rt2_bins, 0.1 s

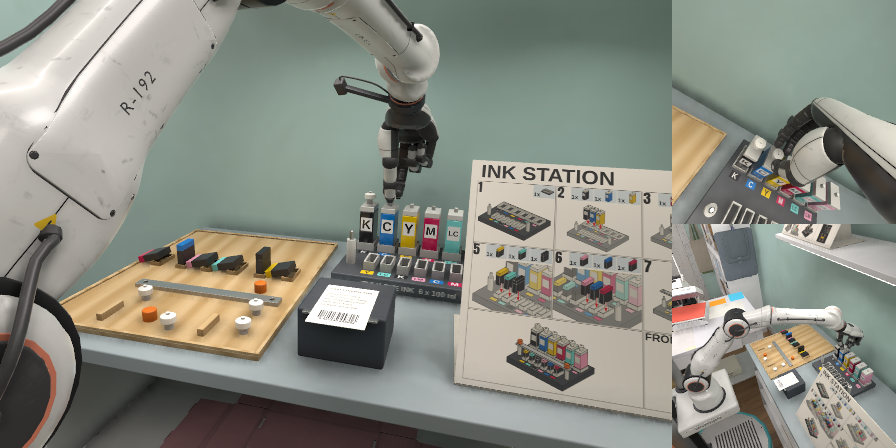R 832 -150 160, 3 4 -100, 100 -3 3, 18, tips 21 44 177, 33 85 178, 9 81 178, -14 61 80, -31 59 73. Base. Camera -72 -251 347, 93 23 -28, 24 -97 2

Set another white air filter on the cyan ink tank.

0 118 132 133 127 129 133 198 128 124 128 128 133 128 128 136 128 128 128 130 128 127 130 128 128 128
